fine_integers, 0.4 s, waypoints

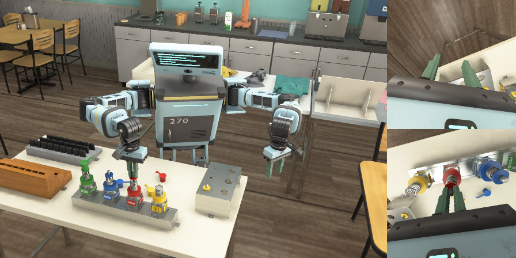R 569 -277 217, 1 0 -100, -40 -92 -1, 11. L 604 291 212, 0 0 -100, 45 -89 0, 48. Base. Camera 1702 -206 1049, -86 13 -49, 13 99 3
56945,-27675,21650,-30708,6335,-161,1057,60376,29051,21226,30552,7306,14,4803,0,0,0

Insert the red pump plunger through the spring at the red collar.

56956,-27785,19060,-30735,6331,-44,724,60502,28999,21184,30552,7309,-1,4803,-7,-9,-1
